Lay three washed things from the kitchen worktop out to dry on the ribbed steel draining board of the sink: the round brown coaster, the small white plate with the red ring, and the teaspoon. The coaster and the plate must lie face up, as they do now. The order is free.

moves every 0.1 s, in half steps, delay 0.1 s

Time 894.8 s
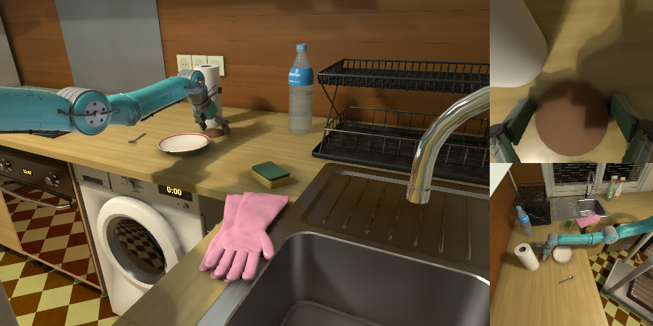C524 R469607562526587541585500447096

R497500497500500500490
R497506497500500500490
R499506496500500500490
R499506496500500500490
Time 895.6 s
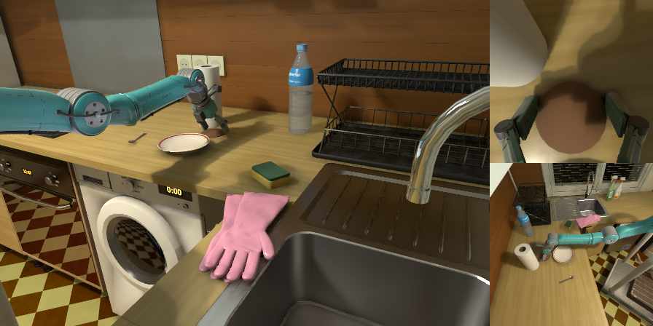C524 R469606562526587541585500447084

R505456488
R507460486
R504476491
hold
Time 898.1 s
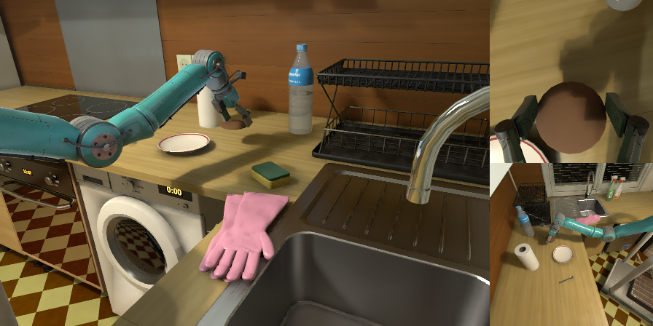C524 R493589531532587537576501434084

R564492415498514499500
R564490417498514500500
R562492415500514500500
R562494415500514500500
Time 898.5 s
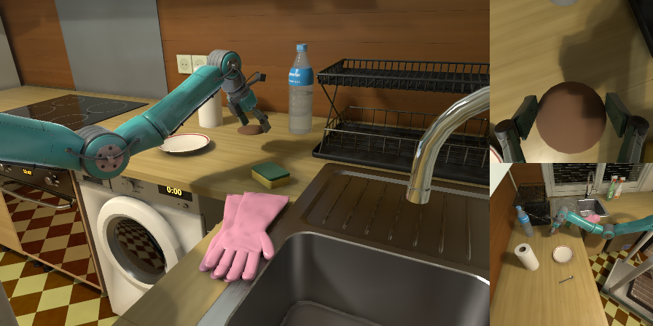C524 R506588514535587534569500428084

R562496415500514500500
R562496415500514500500
R564500415500514500500
R564500417500514498500
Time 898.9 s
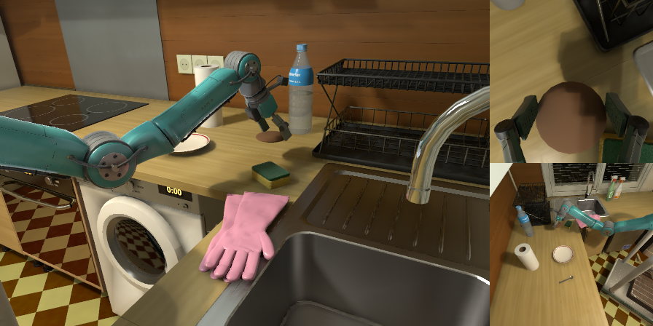C524 R522588493538588529560500420084

R562502417500514498500
R562504415500514500500
R562504415500514500500
R562504415500514498500
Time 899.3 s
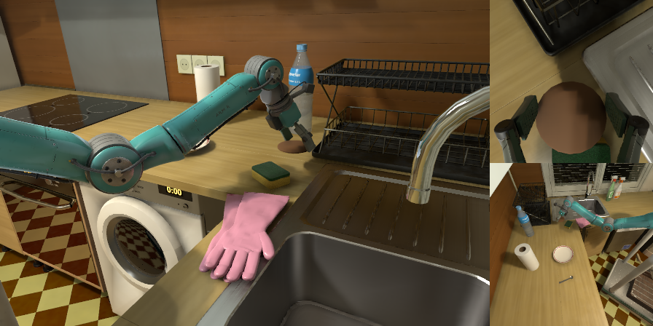C524 R536589474541587525551500414084

R560506416500514498500
R560506418500514500500
R562506417500514500500
R560510418500514500500
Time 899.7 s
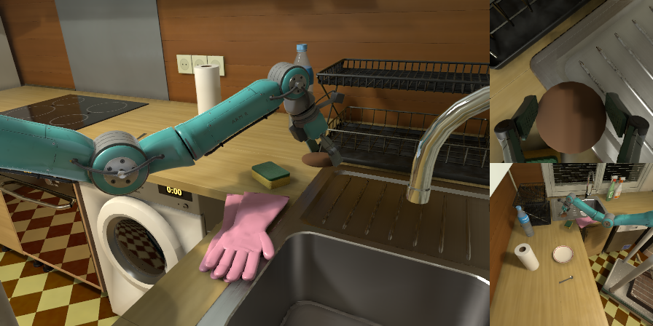C524 R550591456544587520541500409084

R556526423500512498500
R548542433500510498500
R532548455500508498500
R515546476
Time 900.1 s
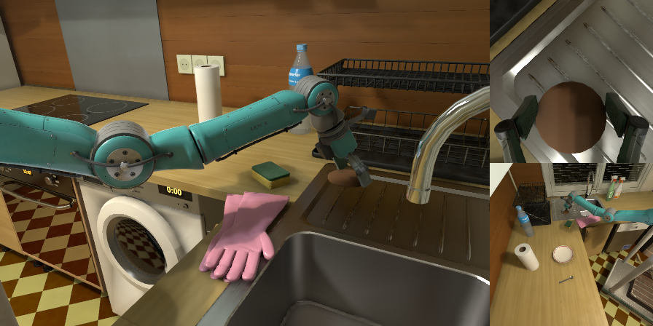C524 R563597439546587516533500406084

R504536491500502500500
R501524496
R498510499
R498502499
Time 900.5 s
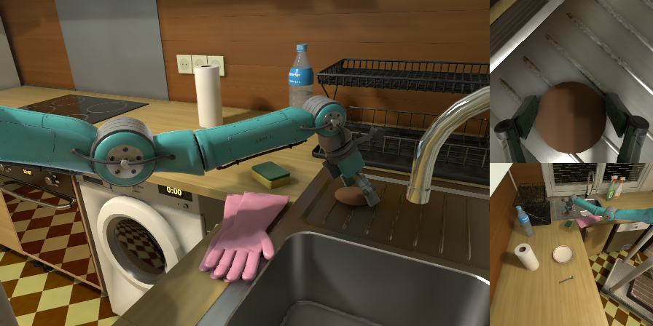C524 R566606435546588515531500405084

hold
hold
R496500501500500500512
hold
hold
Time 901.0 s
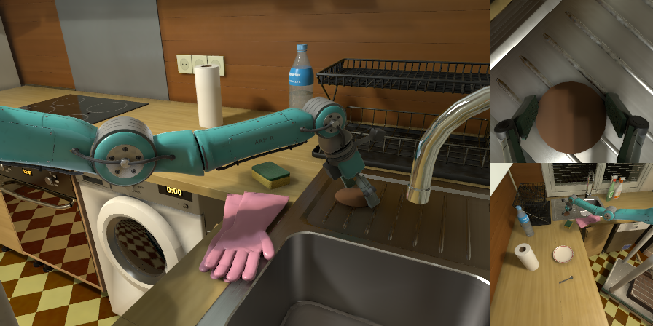C524 R566607435546588515531500405084

hold
hold
hold
R498494499
R498480499
